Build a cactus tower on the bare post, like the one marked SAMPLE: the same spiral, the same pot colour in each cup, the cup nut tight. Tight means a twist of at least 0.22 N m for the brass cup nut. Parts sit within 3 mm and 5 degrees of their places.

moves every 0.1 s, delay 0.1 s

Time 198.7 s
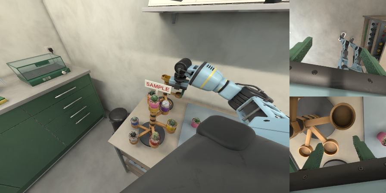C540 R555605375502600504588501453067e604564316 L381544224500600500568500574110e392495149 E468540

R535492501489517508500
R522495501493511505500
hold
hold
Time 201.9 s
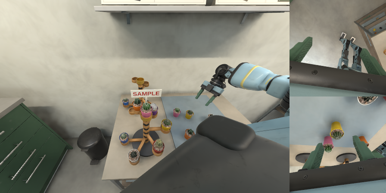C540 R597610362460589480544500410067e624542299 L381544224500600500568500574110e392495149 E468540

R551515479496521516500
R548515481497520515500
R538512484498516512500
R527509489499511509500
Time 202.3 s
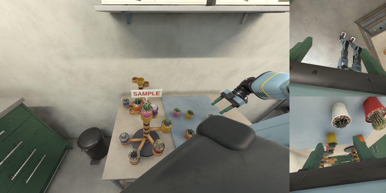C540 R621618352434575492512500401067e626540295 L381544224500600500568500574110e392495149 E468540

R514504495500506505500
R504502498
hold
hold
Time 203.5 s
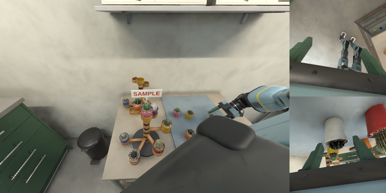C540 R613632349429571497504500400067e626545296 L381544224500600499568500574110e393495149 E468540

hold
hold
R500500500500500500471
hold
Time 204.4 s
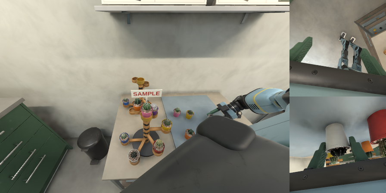C540 R613635349429571497504500400051e626547297 L381544224500600499568500574110e393495149 E468540

R496472500
R485461502e506468488
R471459502e505466487
R459462502
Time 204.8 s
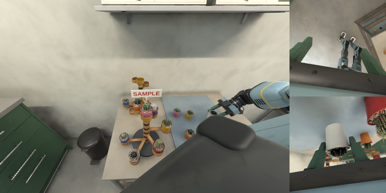C540 R608623349430571497504500400051e627538294 L381544224500600499568500574110e392495149 E468540

R452468503
R447476504
R444482504
R442487503
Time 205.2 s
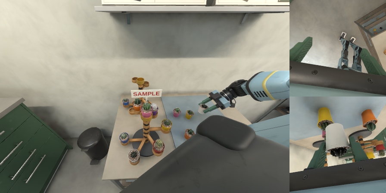C540 R584610351430571497504500400051e627526291 L381544224500600499568500574110e392495149 E468540

R442491504
R442493504
R442493504
R441493504500501501500
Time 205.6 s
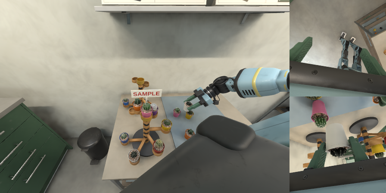C540 R559607353430571497504500400051e625528295 L381544224500600499568500574110e392495149 E468540

R442493503
R446493503
R451494503500500500500
R452494503e490578510
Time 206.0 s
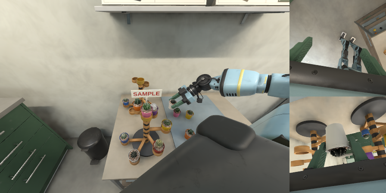C540 R538605354429571497504499400051e624538299 L381544224500600499568500574110e393495149 E468540

R451494506
R445492506
R443495504
R441498504
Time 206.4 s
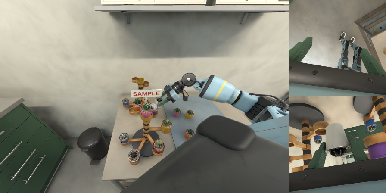C540 R512602355429571497504499400051e610572308 L381544224500600499568500574110e393495148 E468540

R441503504500501500500
R443510504
R447518503
R456522502
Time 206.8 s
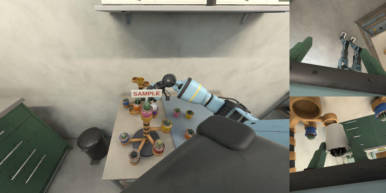C540 R488606357429571497503499400051e589583317 L381544224500600499568500574110e393495149 E468540

R468522502
R480517502
R492509501
hold
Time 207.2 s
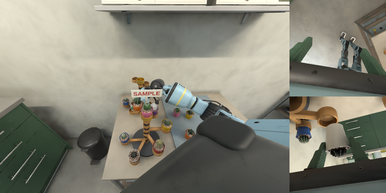C540 R478613357429571497503499400051e580587318 L381544224500600499568500574110e393495148 E468540

hold
hold
R494504506501500500500
R489508511
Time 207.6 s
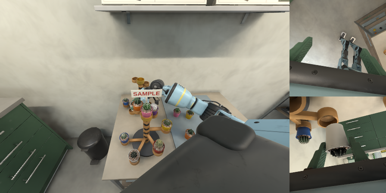C540 R478613358429571498503499400051e580588318 L381544224500600499568500574110e393495149 E468540

R491509508
R497508504
R500507500
R500507500
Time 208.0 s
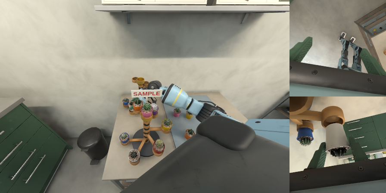C540 R475617361429571498503500400051e576589318 L381544224500600499568500574110e393495148 E468540

R500508500
R500508500
R500509500
R500509500
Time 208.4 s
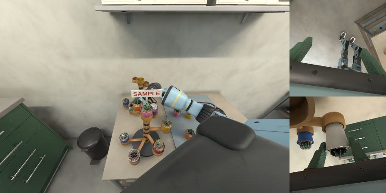C540 R475621361429571498503500400051e576590317 L381544224500600499568500574110e393495149 E468540

R500508500
R500507500
hold
hold
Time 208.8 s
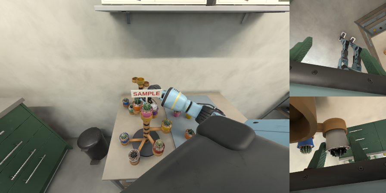C540 R475624361429571498503500400051e576591317 L381544224500600499568500574110e393495149 E468540

hold
R500500500500500500513
hold
hold
hold
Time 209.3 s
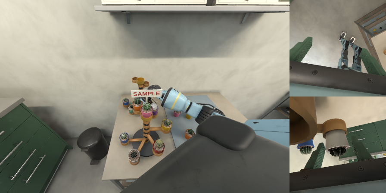C540 R475624361429571498503500400064e576591317 L381544224500600499568500574110e393495149 E468540

hold
hold
R507489500
R514478500
R520470500
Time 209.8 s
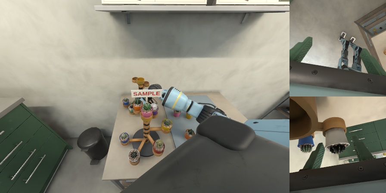C540 R478619361429571498503500400064e579589317 L381544224500600499568500574110e393495149 E468540

R524470499500498500500
R536477495500492498500
R548489491500486497500
R556498487500482496500
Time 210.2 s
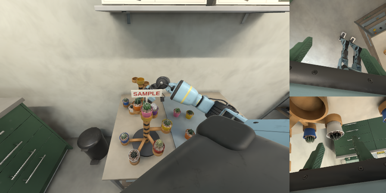C540 R493610359432572491513500401064e590583317 L381544224500600499568500574110e393495149 E468540

R559502486501479496500
R560504486501478496500
R561505486501479496503
R562504486502479495500
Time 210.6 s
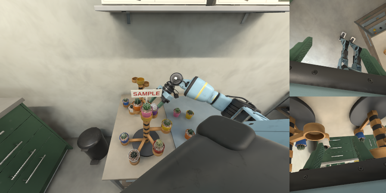C540 R518611353441576473542500409065e603575312 L381544224500600500568500574110e393495148 E468540

R561504486502479495500
R561504487503479496500
R562505487503478497500
R562504487503478496500
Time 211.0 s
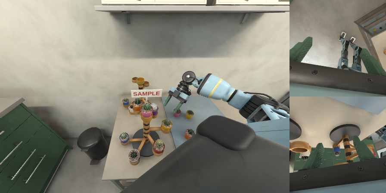C540 R541612348454581462565501424067e612568308 L381544224500600500568500574110e393495148 E468540

R562504487503479496500
R562504488503479497500
R561504488503479497500
R561504488504480497500
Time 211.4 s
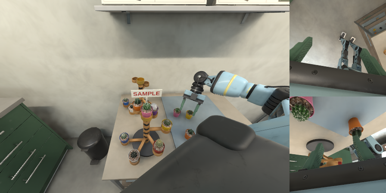C540 R570613342474585454587500451067e622552301 L381544224500600500568500574110e393495149 E468540

R561504489505480498500
R561503490505479498500
R561503489504479498500
R559503490504480499500
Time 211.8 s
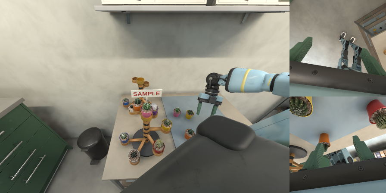C540 R597615337490588454598500479067e625533297 L381544224500600500568500574110e393495149 E468540

R555503491504481500500
R544502493504484500500
R531501494503489499500
R517501497501494499500
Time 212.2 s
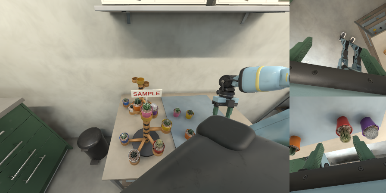C540 R616616334500591458600501502067e625524293 L381544224500600499568500574110e393495149 E468540

hold
hold
hold
hold
hold
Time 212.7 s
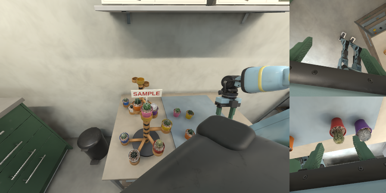C540 R617616334502591457600500504067e625524293 L381544224500600499568500574110e393495149 E468540

R501511493
R501523486
R501532482
R501536482501500500500
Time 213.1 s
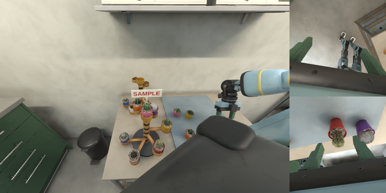C540 R618624329502590457600500504067e625526293 L381544224500600499568500574110e393495149 E468540

R501533487
R500526494
R500515498
hold
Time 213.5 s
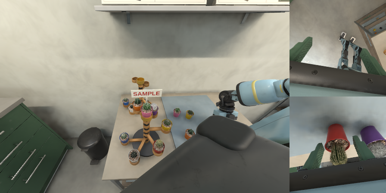C540 R618635325501591458600500504067e626531295 L381544224500600499568500574110e393495148 E468540

hold
R500500500500500500471
hold
hold
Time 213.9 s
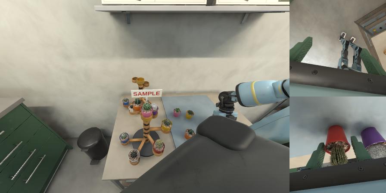C540 R618635325502591458600500504051e626531295 L381544224500600499568500574110e393495149 E468540

hold
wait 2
R498487501500501500500
R492474503500502500500
R473473508500507500500
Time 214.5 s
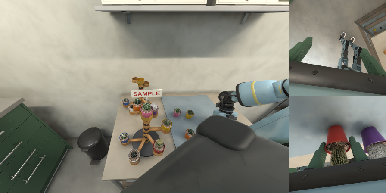C540 R617632325501591458600500503051e625527294 L381544224500600499568500574110e392495148 E468540

R454480512499513500500e501504500
R443484515499516500500
R441485517500517501500
R441486516500517501500
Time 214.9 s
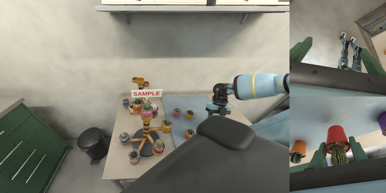C540 R601624330495591458599500487051e625529295 L381544224500600499568500574110e393495149 E468540

R441487516500517500500
R441487517500517500500
R441487517500517501500
R441487517500517501500
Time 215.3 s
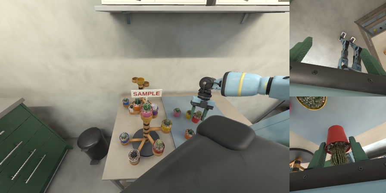C540 R572618338483591462592500460051e624547300 L381544224500600499568500574110e393495149 E468540

R440486517500517500500
R440486518500517500500e471547521
R441487518500517500500e465537523
R441487517499517500500e462530524
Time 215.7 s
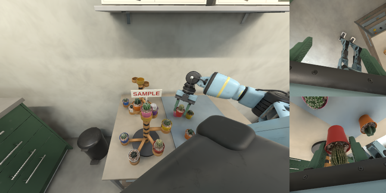C540 R547612345474591467579500438051e612567309 L381544224500600499568500574110e393495149 E468540

R441487516500517500500
R442487516500516500500
R446486516500515501500
R457490513500513501500
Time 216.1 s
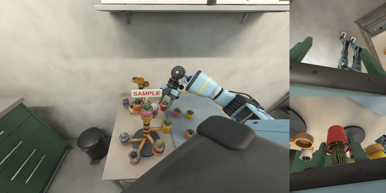C540 R525607351468591473564500423051e598574316 L381543224500600499568500574110e393495148 E468540

R470493509501509500500
R484496505501505500500
hold
hold
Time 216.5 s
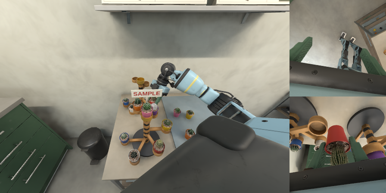C540 R511604356464591478552500415051e587576321 L381544224500600499568500574110e393495148 E468540

hold
R493502510499500501500
R486504521
R484506522
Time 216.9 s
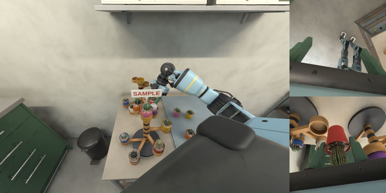C540 R510604358463590478552500415051e586576322 L381543224500600499568500574110e392495149 E468540

R487506518
R492506511
R497506505
R500507502500500501500
